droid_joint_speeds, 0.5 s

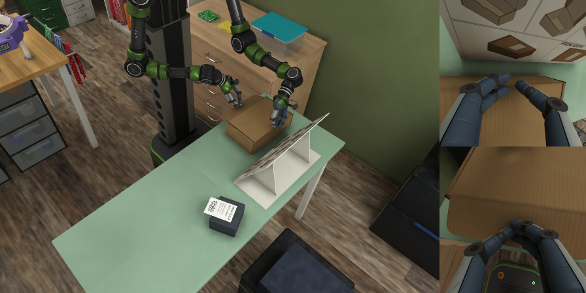R joints -38 -20 113 31 -46 86, 405 39 91, 65 16 -74, 24 -97 0, 0, tips 0 -5 145, 12 4 146, -12 3 146. L joints -3 22 71 61 -80 84, 645 46 108, 23 -35 -91, -4 -94 35, 8, tips 0 13 145, 12 -12 147, -12 -12 146. Torso joints 699. Base. Camera 1198 -904 1204, -45 46 -77, 69 72 2

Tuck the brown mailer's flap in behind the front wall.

[0.01, -0.07, -0.15, 0.36, 0.33, -0.61, 1.00, 0.000, 0.000, 0.000, 0.000, 0.000, 0.000, 0.000, 0.000, 0.000, 0.00, 0.00, 0.00, 0.00, 0.00, 0.00, 0.83, 0.000, 0.000, 0.000, 0.000, 0.000, 0.000, 0.000, 0.000, 0.000, 0.000, 0.000, 0.000, 0.000]
